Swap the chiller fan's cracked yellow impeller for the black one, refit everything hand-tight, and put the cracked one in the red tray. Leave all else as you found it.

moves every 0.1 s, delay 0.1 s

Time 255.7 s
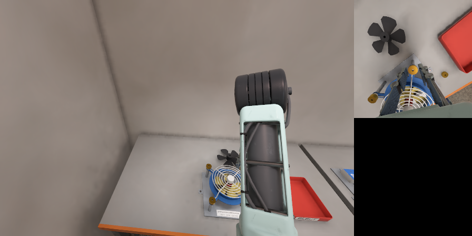C536 R589664368500600499589500455034e547535319

hold
hold
hold
R500500500500496500492
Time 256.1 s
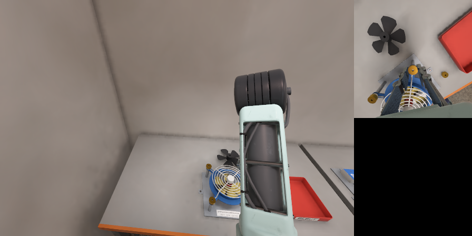C536 R589664368500600499589500455027e546535319

R500500500500475500500
R500501500500452500500
R500501500500442500500
R500501500500441501500
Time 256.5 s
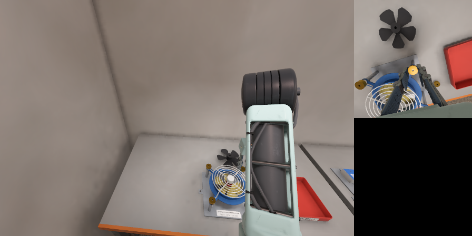C536 R589664368500600500600500501027e549534318

R500501500500441501500
R500501500500440501500
R500501500500441501500
R500501500499440501500
